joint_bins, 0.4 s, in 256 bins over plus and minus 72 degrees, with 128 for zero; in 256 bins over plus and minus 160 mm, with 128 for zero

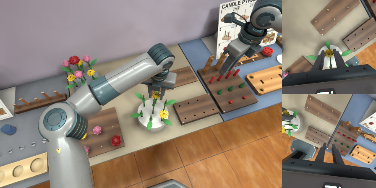R joints 122 51 -110 99 -70 92 26, 591 -344 247, 1 0 -100, 31 -95 0, 26. L joints 94 7 -86 83 92 -94 46, 621 -63 135, 2 -1 -100, -50 -86 0, 38. Torso joints 599. Base. Camera 298 90 793, 47 -12 -88, -29 -96 -2

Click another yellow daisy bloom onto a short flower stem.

128 128 128 128 128 128 128 52 128 128 128 127 129 128 127 109 128 128 128 128
